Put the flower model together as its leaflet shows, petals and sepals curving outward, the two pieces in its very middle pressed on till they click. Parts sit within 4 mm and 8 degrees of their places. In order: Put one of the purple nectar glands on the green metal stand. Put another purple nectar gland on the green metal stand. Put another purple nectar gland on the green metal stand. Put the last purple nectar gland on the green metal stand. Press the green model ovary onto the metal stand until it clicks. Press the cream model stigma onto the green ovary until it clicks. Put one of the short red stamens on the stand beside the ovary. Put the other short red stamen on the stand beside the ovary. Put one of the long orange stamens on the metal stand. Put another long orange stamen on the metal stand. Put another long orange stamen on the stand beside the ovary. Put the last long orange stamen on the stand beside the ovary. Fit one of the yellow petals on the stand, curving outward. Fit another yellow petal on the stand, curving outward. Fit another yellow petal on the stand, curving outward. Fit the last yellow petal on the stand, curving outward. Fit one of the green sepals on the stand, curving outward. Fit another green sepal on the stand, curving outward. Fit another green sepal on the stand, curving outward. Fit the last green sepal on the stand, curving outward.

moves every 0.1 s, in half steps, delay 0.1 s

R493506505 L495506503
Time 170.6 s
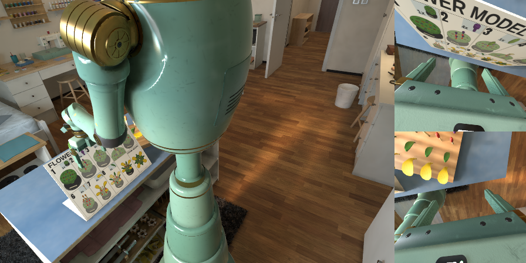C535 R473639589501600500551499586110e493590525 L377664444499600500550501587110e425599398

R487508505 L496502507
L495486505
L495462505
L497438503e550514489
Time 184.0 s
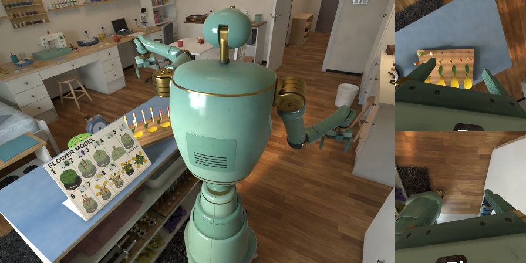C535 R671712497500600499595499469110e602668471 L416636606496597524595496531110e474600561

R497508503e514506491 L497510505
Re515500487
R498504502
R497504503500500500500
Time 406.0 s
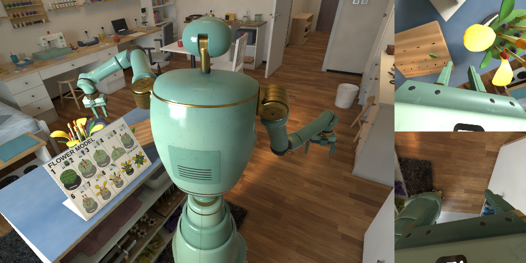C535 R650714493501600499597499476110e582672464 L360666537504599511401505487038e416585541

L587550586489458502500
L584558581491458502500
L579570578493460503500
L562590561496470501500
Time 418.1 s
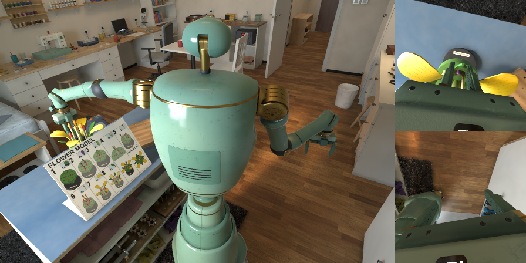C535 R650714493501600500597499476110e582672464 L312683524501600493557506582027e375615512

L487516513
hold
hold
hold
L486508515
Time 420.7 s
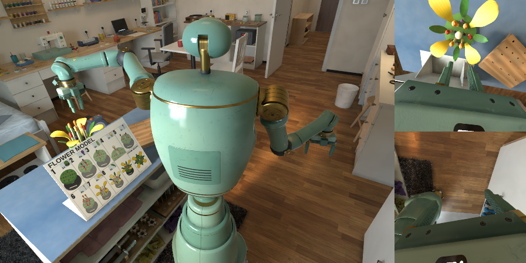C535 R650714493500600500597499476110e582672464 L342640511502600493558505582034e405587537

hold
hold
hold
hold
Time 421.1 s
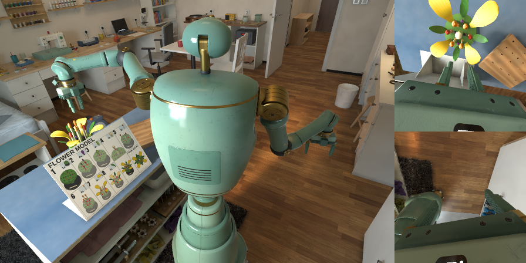C535 R650714493500600500597499476110e582672464 L342640511502600493558505582034e405587537

hold
hold
hold
hold
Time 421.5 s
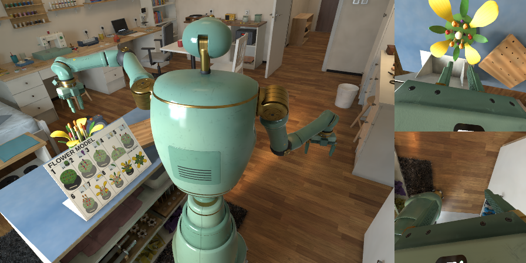C535 R650714493500600500597499476110e582672464 L342640511502600493558505582034e405587537

done
